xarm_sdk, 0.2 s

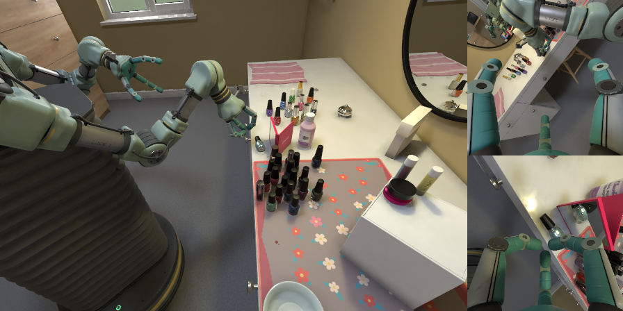R 592 -289 65, 34 -31 -89, -26 -94 23, 13, tips 0 -14 133, 12 7 133, -12 7 133. L 433 16 212, 42 -79 -43, -91 -37 -21, 142, tips 0 82 147, 71 -41 147, -71 -41 147. Camera 149 -738 522, 47 57 -67, 73 -68 -7
right.set_servo_cartesian([592.0, -289.1, 65.0, 165.4, -23.8, -9.5])
right.set_gripper_position(75)
right.move_thumb(0.0, -14.5, 132.7)
right.move_index(12.3, 6.9, 132.7)
right.move_middle(-12.3, 7.3, 132.6)
left.set_servo_cartesian([432.8, 16.1, 211.9, -154.0, -61.1, -91.1])
left.set_gripper_position(850)
left.move_thumb(0.0, 82.0, 146.6)
left.move_index(71.1, -41.0, 146.5)
left.move_middle(-71.1, -41.1, 146.5)

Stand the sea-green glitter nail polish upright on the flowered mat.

right.set_servo_cartesian([592.0, -289.1, 64.9, 165.4, -23.8, -9.5])
right.set_gripper_position(134)
right.move_thumb(0.0, -14.3, 132.7)
right.move_index(26.7, 15.4, 140.1)
right.move_middle(-11.9, 7.2, 132.8)
left.set_servo_cartesian([432.8, 15.9, 211.9, -154.0, -61.0, -91.1])
